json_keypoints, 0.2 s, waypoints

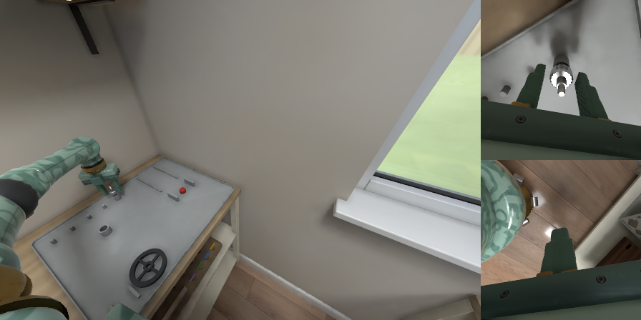R 151 -290 466, 19 -5 -98, 66 -73 17, 0. L 384 695 899, -1 -1 -100, 64 -77 0, 40. Base. Head 20 38. Camera 135 30 1422, 74 27 -61, 34 -94 0
{"right": {"points": [127.4, -283.8, 583.5, 144.1, -282.2, 464.2, 157.3, -296.8, 467.6]}, "left": {"points": [385.0, 695.2, 1018.6, 403.6, 671.4, 898.6, 364.9, 717.7, 898.6]}, "base": [0.0, 0.0, 0.000], "head": [0.348, 0.662]}

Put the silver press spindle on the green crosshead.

{"right": {"points": [127.5, -283.9, 583.4, 144.2, -282.2, 464.1, 157.4, -296.9, 467.5]}, "left": {"points": [383.9, 695.1, 1018.4, 402.6, 672.4, 898.5, 365.3, 717.1, 898.3]}, "base": [0.3, -0.1, 0.000]}
